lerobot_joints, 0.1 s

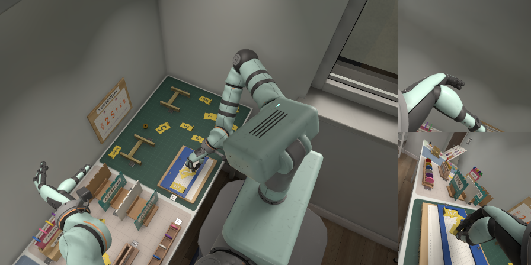R joints 81 65 -131 128 -22 -37 131, 320 -162 69, 1 18 -98, 72 68 14, 0, tips 13 34 104, 20 45 106, 5 46 105. L joints 60 97 -21 128 -120 51 -67, 451 202 587, 44 -85 -28, -89 -45 -1, 81, tips 13 10 103, 18 -89 104, 3 -89 105. Torso joints 319. Base. Camera 38 335 1196, 26 -49 -83, -88 -47 0
{"right_j1.pos": 81.1, "right_j2.pos": 64.6, "right_j3.pos": -130.6, "right_j4.pos": 128.1, "right_j5.pos": -22.3, "right_j6.pos": -37.2, "right_j7.pos": 131.3, "right_grip.pos": 0, "right_thumb_x.pos": 12.8, "right_thumb_y.pos": 34.2, "right_thumb_z.pos": 104.2, "right_index_x.pos": 20.0, "right_index_y.pos": 45.3, "right_index_z.pos": 105.7, "right_middle_x.pos": 5.2, "right_middle_y.pos": 46.2, "right_middle_z.pos": 104.9, "left_j1.pos": 60.3, "left_j2.pos": 96.8, "left_j3.pos": -20.8, "left_j4.pos": 128.4, "left_j5.pos": -120.2, "left_j6.pos": 51.1, "left_j7.pos": -67.4, "left_grip.pos": 100, "left_thumb_x.pos": 12.7, "left_thumb_y.pos": 10.3, "left_thumb_z.pos": 103.3, "left_index_x.pos": 17.8, "left_index_y.pos": -89.0, "left_index_z.pos": 104.3, "left_middle_x.pos": 3.4, "left_middle_y.pos": -89.5, "left_middle_z.pos": 105.3, "t1.pos": 319.3, "forward.pos": 0.0, "left.pos": 0.0, "turn_left.pos": 0.0}

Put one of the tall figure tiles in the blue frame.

{"right_j1.pos": 73.7, "right_j2.pos": 62.4, "right_j3.pos": -123.4, "right_j4.pos": 131.3, "right_j5.pos": -6.2, "right_j6.pos": -54.3, "right_j7.pos": 139.0, "right_grip.pos": 0, "right_thumb_x.pos": 14.0, "right_thumb_y.pos": 42.8, "right_thumb_z.pos": 101.5, "right_index_x.pos": 19.0, "right_index_y.pos": 40.9, "right_index_z.pos": 104.1, "right_middle_x.pos": 5.5, "right_middle_y.pos": 43.1, "right_middle_z.pos": 103.7, "left_j1.pos": 60.1, "left_j2.pos": 96.7, "left_j3.pos": -20.9, "left_j4.pos": 128.3, "left_j5.pos": -120.4, "left_j6.pos": 50.8, "left_j7.pos": -67.4, "left_grip.pos": 100, "left_thumb_x.pos": 12.7, "left_thumb_y.pos": 10.2, "left_thumb_z.pos": 103.3, "left_index_x.pos": 17.8, "left_index_y.pos": -89.0, "left_index_z.pos": 104.3, "left_middle_x.pos": 3.4, "left_middle_y.pos": -89.4, "left_middle_z.pos": 105.3, "t1.pos": 320.3, "forward.pos": 0.0, "left.pos": -0.1, "turn_left.pos": 0.0}
